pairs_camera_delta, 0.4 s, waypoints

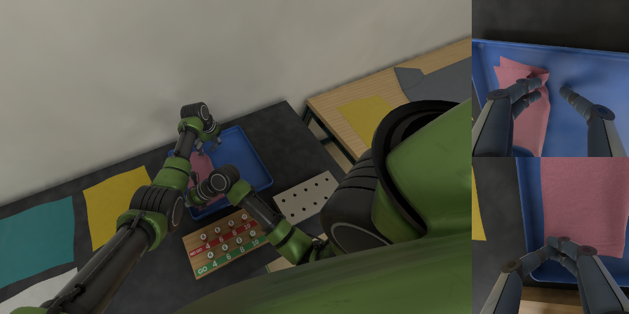R -144 170 816, -22 38 90, 88 -32 35, 0, tips 0 1 140, 12 2 145, -12 3 144. L -126 -29 934, -23 58 78, 87 -23 43, 27, tips 0 23 145, 12 -22 146, -12 -22 147. Base. Camera 821, 0 -50 -86

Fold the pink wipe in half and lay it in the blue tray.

R: position x=+5 y=-14 z=-9 grip=+29 thumb thumb_x=+0 thumb_y=-24 thumb_z=+5 index index_x=+0 index_y=+21 index_z=+2 middle middle_x=+0 middle_y=+21 middle_z=+2 | L: position x=+3 y=-4 z=-5 grip=+2 thumb thumb_x=+0 thumb_y=+1 thumb_z=+1 index index_x=+0 index_y=-1 index_z=+0 middle middle_x=+0 middle_y=-1 middle_z=+0 | base forward=+0 left=+0 turn_left=+0.0
